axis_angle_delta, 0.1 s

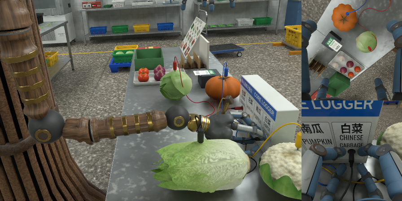R 767 -118 62, 94 6 -34, -19 -72 -66, 44, tips 0 -32 179, 32 0 179, 0 32 179, -32 0 178. L 665 385 456, 0 0 -100, 0 -100 0, 195, tips 0 110 179, 110 0 179, 0 -110 179, -110 0 179. Camera 478 -913 571, -7 91 -41, 100 5 -5

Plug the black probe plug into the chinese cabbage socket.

right position: -1.3 0.2 0.8; rotation: -0.05 1.00 -0.01 0.5; gripper: 5.8; thumb: 0.0 -0.8 0.0; index: 0.8 0.0 0.0; middle: 0.0 0.7 0.0; ring: -0.7 0.0 0.0
left position: 0.0 0.0 0.0
